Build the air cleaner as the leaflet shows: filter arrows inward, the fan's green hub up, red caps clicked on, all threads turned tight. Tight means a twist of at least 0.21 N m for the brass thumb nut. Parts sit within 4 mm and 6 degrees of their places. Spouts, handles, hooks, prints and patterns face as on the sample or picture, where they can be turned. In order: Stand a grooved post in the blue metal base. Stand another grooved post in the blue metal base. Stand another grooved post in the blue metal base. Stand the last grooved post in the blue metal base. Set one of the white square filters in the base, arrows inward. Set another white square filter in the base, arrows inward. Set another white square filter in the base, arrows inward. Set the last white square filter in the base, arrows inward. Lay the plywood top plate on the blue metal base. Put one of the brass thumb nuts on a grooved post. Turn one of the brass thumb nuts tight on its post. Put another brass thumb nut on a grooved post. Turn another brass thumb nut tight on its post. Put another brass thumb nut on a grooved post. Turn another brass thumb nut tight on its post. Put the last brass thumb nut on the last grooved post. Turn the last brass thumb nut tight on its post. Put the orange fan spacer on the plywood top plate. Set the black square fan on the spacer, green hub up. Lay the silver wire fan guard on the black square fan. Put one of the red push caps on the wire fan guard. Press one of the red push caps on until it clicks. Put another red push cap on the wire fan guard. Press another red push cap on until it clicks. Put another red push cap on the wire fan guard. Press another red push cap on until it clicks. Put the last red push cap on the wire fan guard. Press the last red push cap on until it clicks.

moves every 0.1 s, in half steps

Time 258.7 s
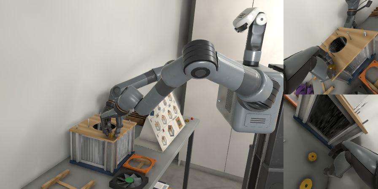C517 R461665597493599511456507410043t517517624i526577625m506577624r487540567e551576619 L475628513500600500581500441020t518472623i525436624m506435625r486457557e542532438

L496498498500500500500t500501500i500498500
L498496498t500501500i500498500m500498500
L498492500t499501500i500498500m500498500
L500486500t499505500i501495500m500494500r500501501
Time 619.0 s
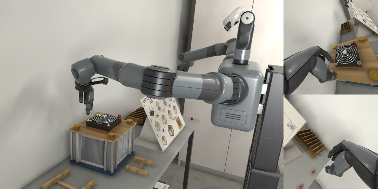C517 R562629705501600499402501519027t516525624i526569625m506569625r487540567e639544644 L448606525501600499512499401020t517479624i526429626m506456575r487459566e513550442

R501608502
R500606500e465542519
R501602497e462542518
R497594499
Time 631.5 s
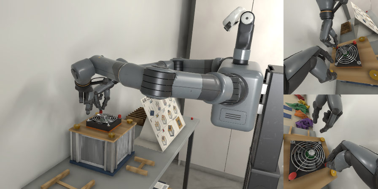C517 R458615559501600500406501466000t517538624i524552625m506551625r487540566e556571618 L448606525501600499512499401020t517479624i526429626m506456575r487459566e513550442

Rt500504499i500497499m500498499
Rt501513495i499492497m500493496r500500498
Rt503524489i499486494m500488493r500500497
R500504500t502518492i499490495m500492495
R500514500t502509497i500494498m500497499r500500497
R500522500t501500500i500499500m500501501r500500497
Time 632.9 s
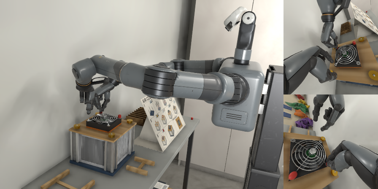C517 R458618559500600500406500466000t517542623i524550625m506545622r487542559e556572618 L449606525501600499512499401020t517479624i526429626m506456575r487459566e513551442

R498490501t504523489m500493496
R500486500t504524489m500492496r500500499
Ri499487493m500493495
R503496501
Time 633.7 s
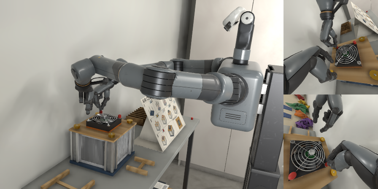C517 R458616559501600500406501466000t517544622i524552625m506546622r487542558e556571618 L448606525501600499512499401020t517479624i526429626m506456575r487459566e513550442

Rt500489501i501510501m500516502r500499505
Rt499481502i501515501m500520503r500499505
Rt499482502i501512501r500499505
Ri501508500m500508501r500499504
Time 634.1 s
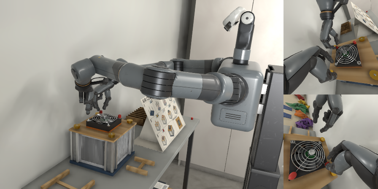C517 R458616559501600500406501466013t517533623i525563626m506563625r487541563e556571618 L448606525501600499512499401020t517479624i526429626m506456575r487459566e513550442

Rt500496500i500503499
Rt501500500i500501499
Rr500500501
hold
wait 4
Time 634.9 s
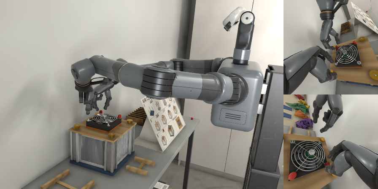C517 R458616559501600500406501466024t517527623i525567625m506567625r487540567e556571618 L448606525501600499512499401020t517479624i526429626m506456575r487459566e513550442

R500504500e501492502
R500512500e500498500
R501516502
R500520500
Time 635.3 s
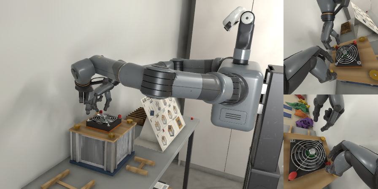C517 R458618559501600500406501466024t517527623i525567625m506567625r487540567e556571618 L448606525501600499512499401020t517479624i526429626m506456575r487459566e513550442

R500514500
R500506500
hold
hold
hold
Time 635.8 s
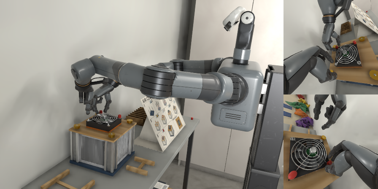C517 R458620559501600500406501466024t517527623i525567625m506567625r487540567e556572618 L448606525501600499512499401020t517479624i526429626m506456575r487459566e513550442

hold
Rt500504500i500495500m500494500
hold
Rt500504500i500495500m500494499
Rt500504500i499495500m500494499
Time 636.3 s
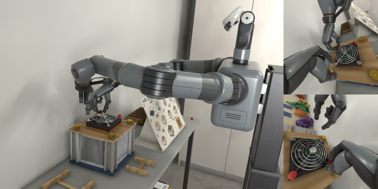C517 R458620559501600500406501466014t517531623i525562625m506561625r487540567e556572618 L448606525501600499512499401020t517479624i526429626m506456575r487459566e513550442

Rt500504500i500495500m500494500
Ri499495500
Rt500499500i499494500m500501500
Ri499494500
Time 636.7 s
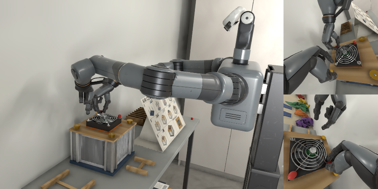C517 R458620559501600500406501466009t517532624i524557625m506559625r487540567e556572618 L448606525501600499512499401020t517479624i526429626m506456575r487459566e513550442

Rt500501500m500499499
Rt500508498i500497498m500494498r500500499
Rt501513497i500495497m500492497r500500497
Rt501514496i500494497m500492497
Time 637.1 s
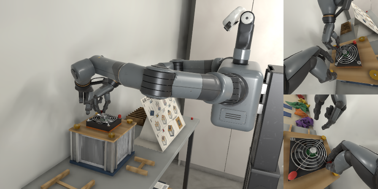C517 R458620559501600500406501466006t517534623i524555624m506557625r487540565e556572618 L448606525501600499512499401020t517479624i526429626m506456575r487459566e513550442

Rm500492497r500500497
Rr500500497
Rr500500497
Rr500500497
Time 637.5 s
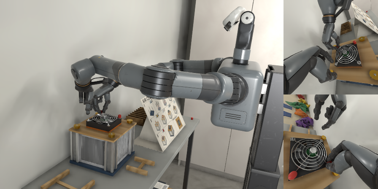C517 R458620559501600500406501466005t517534623i524555624m506557625r487540562e556572618 L448606525501600499512499401020t517479624i526429626m506456575r487459566e513550442

hold
Rr500500497
hold
hold
R501496502r500501498
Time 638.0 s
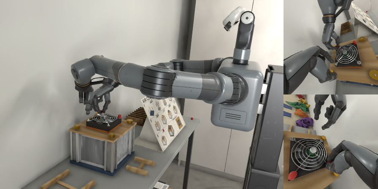C517 R458620559501600500406501466005t517534623i524555624m506557625r487540558e556572618 L448606525501600499512499401020t517479624i526429626m506456575r487459566e513550442

R501494502
R500492500t501513496m500491496
Rt501515495i499493497r500502499
Rt501517494i499492497m500489495
Rt502518493
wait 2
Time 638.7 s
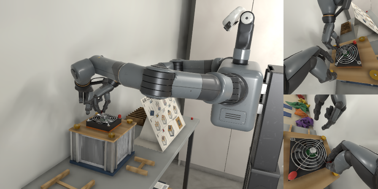C517 R458620559501600500406501466005t518534623i524554624m506557625r486543556e556572618 L448606525501600499512499401020t517479624i526429626m506456575r487459566e513550442

Rt500509497i500496498m500494497
Rt499500500i500499500m500499500
Rt500499500i500501500m500501500
Rt500499500i500502500m500502500
Rt500499500i500502500m500502500
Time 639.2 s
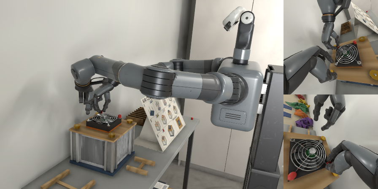C517 R458618559500600500406500466008t517532624i524556625m506558625r486543556e556572618 L448606525501600499512499401020t517479624i526429626m506456575r487459566e513550442

R503502501t500498500i500503500m500503500
Rt500492500i501511500m500509499r500499504
Rt500493500i501511500r500497506
Rt500496500r500497507
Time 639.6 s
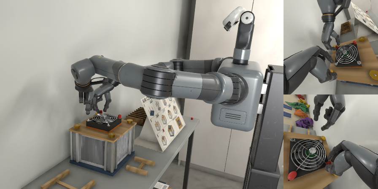C517 R458619559501600500406501466022t517527624i525564624m506566624r487541559e556572618 L448606525501600499512499401020t517479624i526429626m506456575r487459566e513550442

Rr500499506
Rr500500505
hold
hold
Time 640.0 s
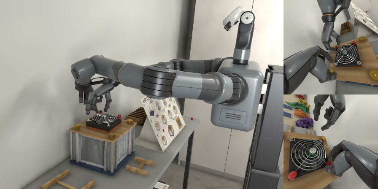C517 R458619559501600500406501466026t517526624i525568625m506568624r487540566e556572618 L448606525501600499512499401020t517479624i526429626m506456575r487459566e513550442

hold
R500478500t500499500i500501500m500501500 L494500483
R503454501500496500500 L488500466500498500500
R506428504500486500500 L481498445
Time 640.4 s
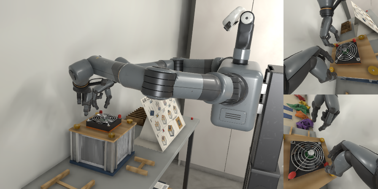C517 R459612560501600500407501463027t517525624i525569625m506569624r487540566e556570618 L446606520501600499513499401020t517479624i526429626m506456575r487459566e514551440

R514418511500478500500 L474498431500496500500
R540438534500478500500 L472500427e512494483
R568470559500482500500 L475500434500498500500e511496486
R582490574500484500500e574494578 L481496451500498500500
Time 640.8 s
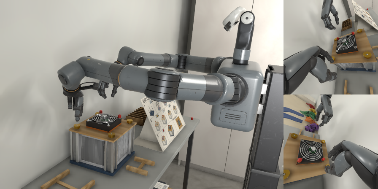C517 R469601568500600500414500449027t517525624i526569625m506569624r487540567e562565627 L440606505501600500515500401020t517479624i526429626m506456575r487459566e516550437

R585498577499486498500 L489498468500498500500
R584502575499488498500 L494498483
R583504571499488498500
R583502571499486498500
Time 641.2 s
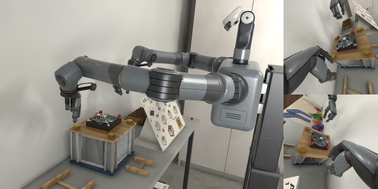C517 R484601582499600500418499442027t517525624i526569625m506569624r487540567e581565642 L439606502501600500516500401020t517479624i526429626m506456575r487459566e517551436

R584502573501486497500
R584502573501488497500
R585502572499488498500e599472526
R585500572499488498500
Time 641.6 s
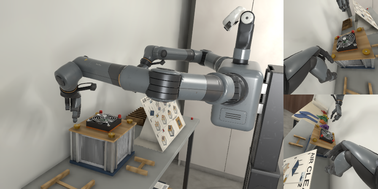C517 R505601600499600500425500434027t517525624i526569625m506569624r487540567e602561649 L439606502501600500516500401020t517479624i526429626m506456575r487459566e517551436

R583500573501488497500
R583502571501486497500
R584502573499486498500
R583502573499486498500
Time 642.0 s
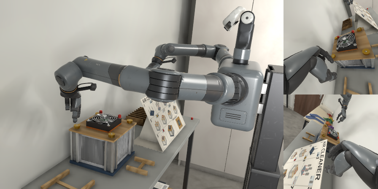C517 R523601615500600500432500426027t517525624i526569625m506569624r487540567e622553650 L439606502501600500516500401020t517479624i526429626m506456575r487459566e517551436

R583500573499486498500
R583500573499486498500
R583500573501486497500
R583502573501484497500
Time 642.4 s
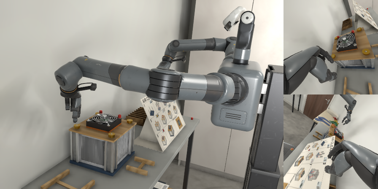C517 R541601631500600500441500419027t517525624i526569625m506569624r487540567e637540644 L439606502501600500516500401020t517479624i526429626m506456575r487459566e517551436

R582504574499484498500
R582512574499484498500
R582524574501484497500
R580540571501484497500
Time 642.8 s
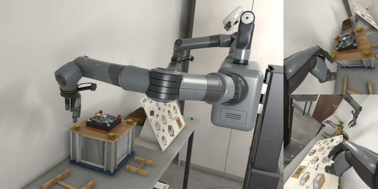C517 R558604646500600500452500413027t517525624i526569625m506569624r487540567e644533638 L439606502501600500516500401020t517479624i526429626m506456575r487459566e517551436

R575554564498486496500
R568564559499488498500
R561572555501488497500
R558578552502488499500
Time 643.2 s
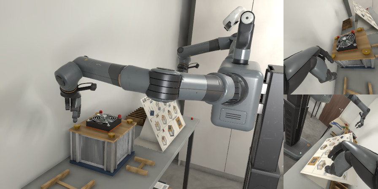C517 R572619659501600499460499408027t517525624i526569625m506569624r487540567e644534638 L439606502501600500516500401020t517479624i526429626m506456575r487459566e517551436

R557580550502488499500
R559578550502488499500
R559578550502488499500
R556578549500488500500
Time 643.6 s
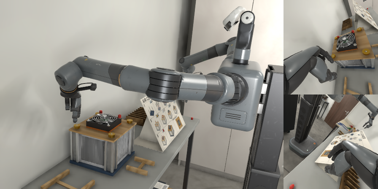C517 R585636670500600499469499405027t517525624i526569625m506569624r487540567e641540642 L439606502501600500516500401020t517479624i526429626m506456575r487459566e517551436

R556576549500488500500
R557576550502488499500
R557578550502490499500
R553574546502490499500
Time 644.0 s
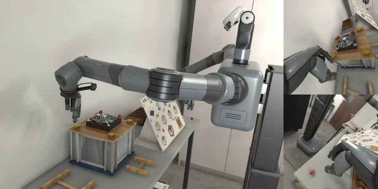C517 R597653681500600499477499403027t517525624i526569625m506569624r487540567e637552647 L439606502501600500516500401020t517479624i526429626m506456575r487459566e517551436

R548566539502490499500
R530554526
R511542510e479528508
R501522502e487514506
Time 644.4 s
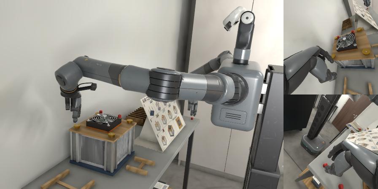C517 R603664685500600499480499402027t517525624i526569625m506569624r487540567e633562649 L440606502501600500516500401020t517479624i526429626m506456575r487459566e517551436

R498504501
hold
hold
hold
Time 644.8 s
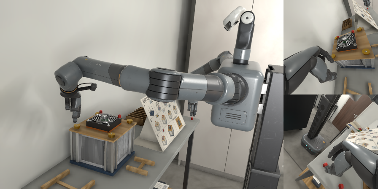C517 R603664685500600500480500402027t517525624i526569625m506569624r487540567e633563649 L439606502501600500516500401020t517479624i526429626m506456575r487459566e517551436

hold
hold
L498500501
R502500499500498500500
L500500500
